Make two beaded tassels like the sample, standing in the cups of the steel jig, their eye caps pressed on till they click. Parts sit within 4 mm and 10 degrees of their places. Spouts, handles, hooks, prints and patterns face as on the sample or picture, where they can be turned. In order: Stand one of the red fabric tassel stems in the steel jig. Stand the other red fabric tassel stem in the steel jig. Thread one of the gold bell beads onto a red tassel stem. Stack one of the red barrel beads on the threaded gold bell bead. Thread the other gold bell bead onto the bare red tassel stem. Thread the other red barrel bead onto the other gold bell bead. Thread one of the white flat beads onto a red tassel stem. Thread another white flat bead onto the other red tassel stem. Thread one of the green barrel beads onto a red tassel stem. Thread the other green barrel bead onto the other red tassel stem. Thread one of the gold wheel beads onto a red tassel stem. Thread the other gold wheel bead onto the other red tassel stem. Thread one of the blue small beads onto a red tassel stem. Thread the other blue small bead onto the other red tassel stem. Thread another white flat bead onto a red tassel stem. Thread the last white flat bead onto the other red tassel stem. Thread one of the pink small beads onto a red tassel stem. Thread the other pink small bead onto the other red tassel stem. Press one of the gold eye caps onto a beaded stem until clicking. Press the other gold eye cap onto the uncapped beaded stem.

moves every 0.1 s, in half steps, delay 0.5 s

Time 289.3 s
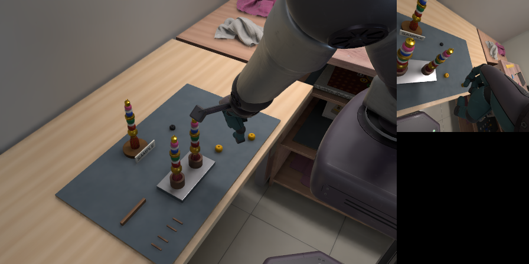C543 R520643400518598503476501597012t517527606i517566608m506543574r490540566l478539559e529530310

hold
hold
hold
hold
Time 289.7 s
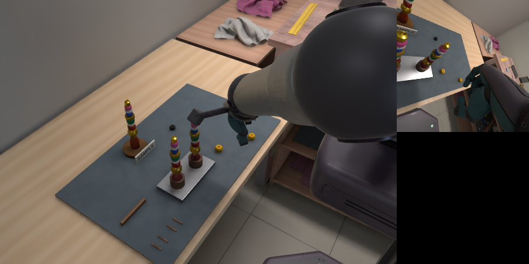C543 R522644400521598504481500598012t517527606i517566608m506543574r490540566l478539559e530537304

hold
hold
hold
hold
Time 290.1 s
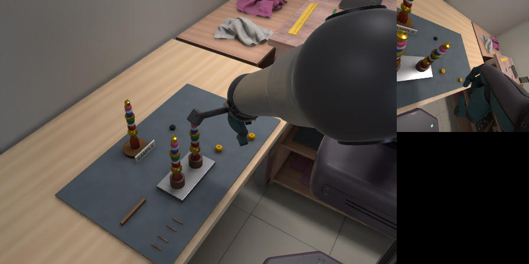C543 R522644400521598504481500598012t517527606i517566608m506543574r490540566l478539559e530537304

hold
hold
hold
hold
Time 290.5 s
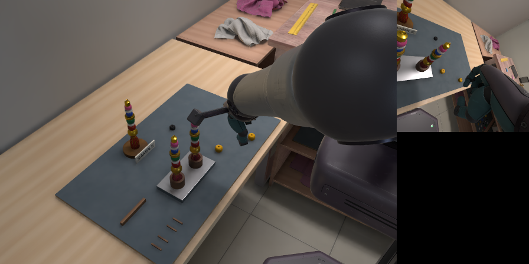C543 R522644400521598504480500598012t517527606i517566608m506543574r490540566l478539559e530537304

done
